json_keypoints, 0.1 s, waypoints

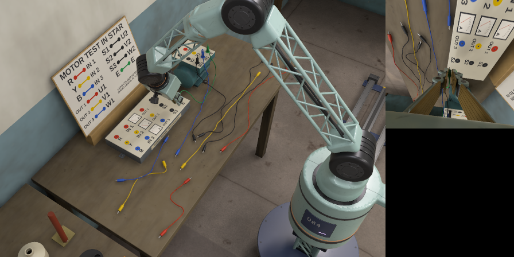R 46 -724 923, -45 0 -89, 3 -100 -1, 10. Base. Camera 1029 17 2281, -51 -35 -78, -55 83 -1
{"arm": {"points": [100.2, -723.7, 1029.4, 45.3, -709.0, 922.7, 46.0, -738.9, 922.4]}, "base": [0.0, 0.0, 0.000]}

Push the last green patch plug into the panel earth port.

{"arm": {"points": [98.7, -744.9, 999.5, 18.9, -736.0, 909.7, 19.2, -756.0, 909.7]}, "base": [0.2, 0.1, 0.000]}
